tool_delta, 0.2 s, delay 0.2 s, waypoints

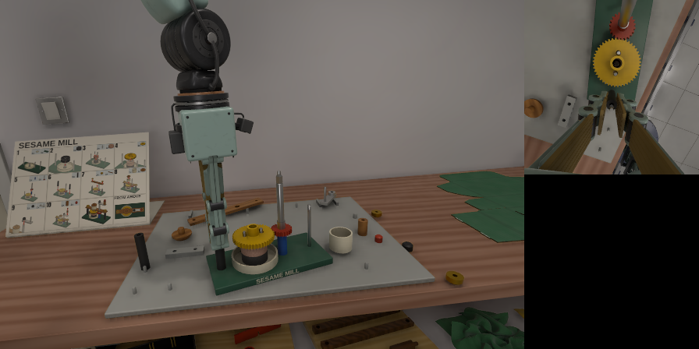R -101 269 489, 0 100 0, 32 0 -95, 16. Base. Camera 372, -2 30 95, 100 6 0

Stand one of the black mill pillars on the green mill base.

R501501501500499500512 B500499500
